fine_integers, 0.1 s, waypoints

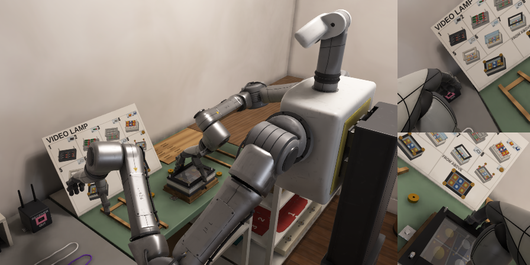R 509 27 59, 1 1 -100, 100 0 1, 104, tips 8 -15 130, 25 118 133, 7 116 133, -12 116 131. L 541 439 162, 0 -1 -100, -100 0 0, 104, tips 7 24 126, 25 -126 126, 7 -126 127, -11 -127 123. Base. Camera -246 914 830, 56 -70 -45, -78 -63 1
50931,2664,5863,22191,22211,274,10370,824,-1513,12964,2525,11806,13271,673,11638,13267,-1159,11583,13065,54086,43913,16205,22187,-22183,55,10370,715,2373,12635,2489,-12563,12612,654,-12613,12674,-1129,-12676,12320,0,0,0

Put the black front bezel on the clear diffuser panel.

50922,2646,6220,22192,22214,269,10370,826,-1557,12939,2529,11838,13159,673,11671,13184,-1156,11547,13091,54085,43872,16221,22190,-22186,52,10370,717,2310,12606,2486,-12566,12608,652,-12551,12702,-1123,-12640,12314,-17,-27,0
